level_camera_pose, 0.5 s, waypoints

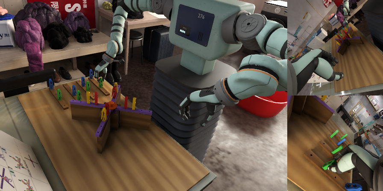R -187 631 1069, 0 100 0, -79 0 -61, 6, tips 12 25 106, 13 52 107, 5 37 62. L 174 363 447, 0 100 1, 85 1 -53, 31, tips 12 -18 104, 18 -61 105, 4 -62 105. Base. Camera 703, 5 55 83, 100 -9 0
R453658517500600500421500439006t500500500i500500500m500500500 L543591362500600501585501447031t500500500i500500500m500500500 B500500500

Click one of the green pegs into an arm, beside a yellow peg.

R453656517500600500421500439000t501510496i502490496m500500496 L544591362500600500586500448031i500501500
